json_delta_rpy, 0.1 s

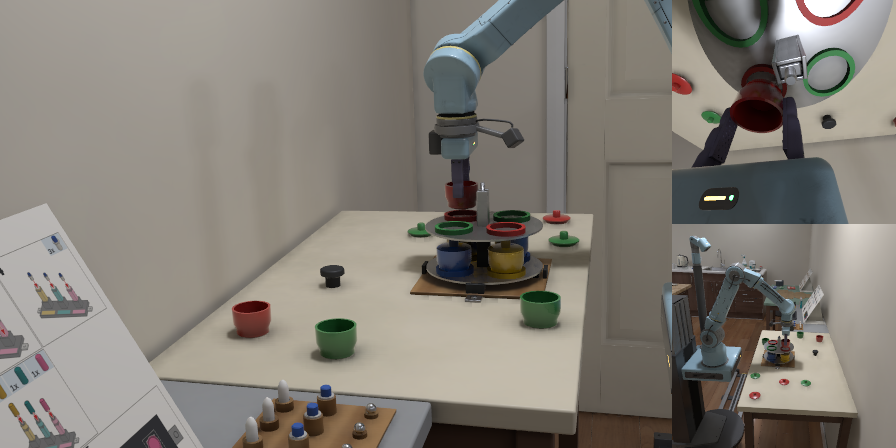R 499 -2 1002, 0 -1 -100, 0 100 -1, 53. Base. Camera 266 1329 1287, 31 -92 -24, -95 -30 -6

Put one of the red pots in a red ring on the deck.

{"arm": {"position": {"x": -0.2, "y": 0.4, "z": -1.6}, "grip": 0.59}}
